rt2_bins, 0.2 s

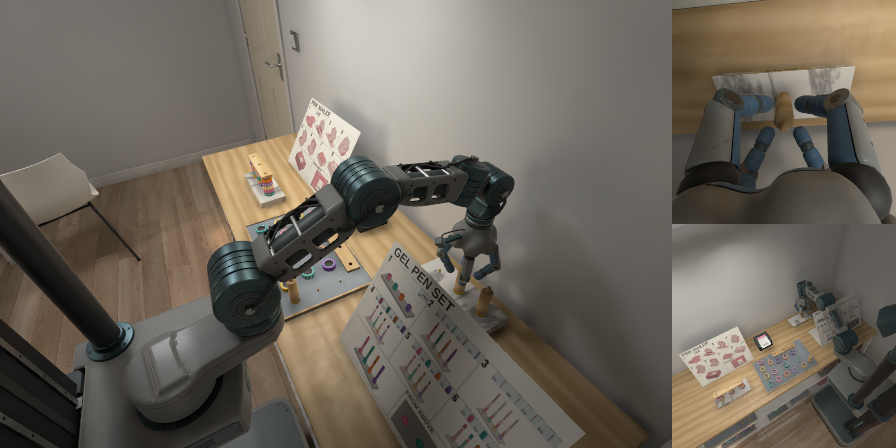R 739 -13 109, 0 0 -100, 76 65 0, 46, tips 0 -33 157, 32 0 157, 0 32 158, -32 0 157. Base. Camera 218 -404 757, 31 71 -64, 89 -44 -5

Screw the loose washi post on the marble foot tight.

0 128 128 128 128 128 218 181 128 128 128 128 128 128 128 128 128 128 128 128 128 128 128
